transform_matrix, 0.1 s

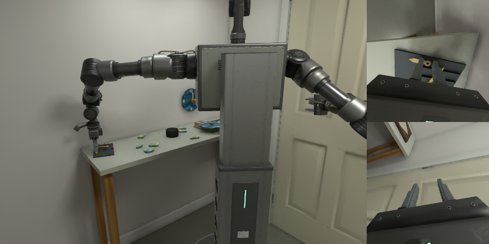R 310 -480 234, 97 16 -17, 17 3 99, 48. L 246 734 22, 0 0 -100, 95 31 0, 22. Base. Camera -994 247 504, 96 -1 -26, -1 -100 -2
right matrix: -0.163 0.169 0.972 0.310 0.987 0.033 0.159 -0.480 -0.005 0.985 -0.172 0.234; gripper: 0.048
left matrix: -0.308 0.952 -0.004 0.246 0.952 0.308 0.002 0.734 0.003 -0.003 -1.000 0.022; gripper: 0.022
base: 0.000 0.000 0.000

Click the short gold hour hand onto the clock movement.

right matrix: -0.163 0.169 0.972 0.311 0.987 0.033 0.160 -0.479 -0.005 0.985 -0.172 0.234
left matrix: -0.307 0.952 -0.004 0.246 0.952 0.307 0.002 0.734 0.004 -0.003 -1.000 0.028
